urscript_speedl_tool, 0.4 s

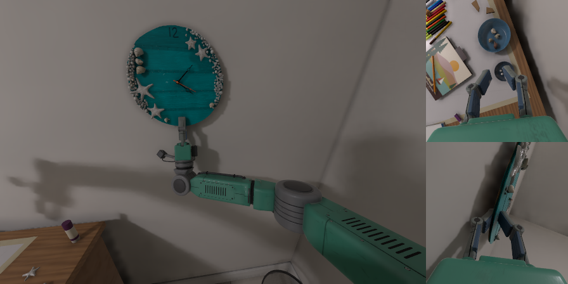R -104 125 476, -4 -94 35, 11 -35 -93, 7. L -784 360 251, -45 89 2, 4 0 100, 25. Base. Head -7 23. Camera 534, 0 40 92, 100 0 0

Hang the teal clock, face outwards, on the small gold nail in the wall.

speedl(in_tool([0.001, -0.005, -0.001, -0.01, 0.00, 0.01]), a=5) # right
rq_move(207) # right
speedl(in_tool([0.000, 0.000, 0.000, 0.00, 0.00, 0.00]), a=5) # left
rq_move(200) # left
set_base([0.000, 0.000, 0.000])
set_head([0.00, 0.00])
